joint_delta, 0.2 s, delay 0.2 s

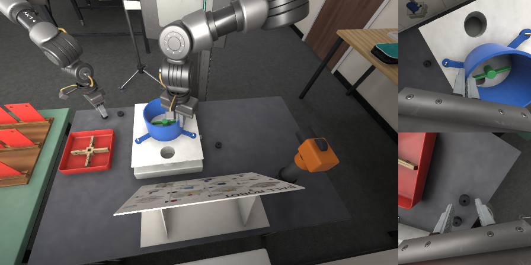R joints 99 44 -124 119 -62 -7 15, 434 -313 50, 0 0 -100, -56 -83 0, 45. L joints 109 6 -115 96 -65 17 -17, 516 65 163, 0 0 -100, -27 -96 0, 2. Torso joints 712. Base. Camera 906 170 667, -58 -5 -81, -16 99 5

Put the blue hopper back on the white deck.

R484493498492506484499500 L499501500501500499500537 B500500500
